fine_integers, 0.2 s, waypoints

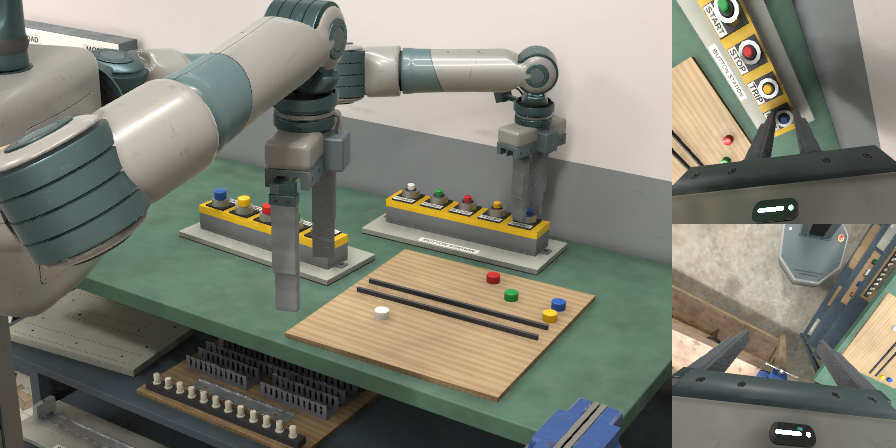R 495 -166 311, 0 0 -100, 0 100 0, 128. L 663 656 79, 0 1 -100, 58 82 1, 32. Base. Camera 807 -1221 820, -24 89 -38, 97 25 0
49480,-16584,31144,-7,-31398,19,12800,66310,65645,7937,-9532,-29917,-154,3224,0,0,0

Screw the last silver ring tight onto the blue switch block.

49499,-16547,31130,-7,-31406,7,12800,66380,65657,7962,-17981,-25754,58,46,3,-8,-5
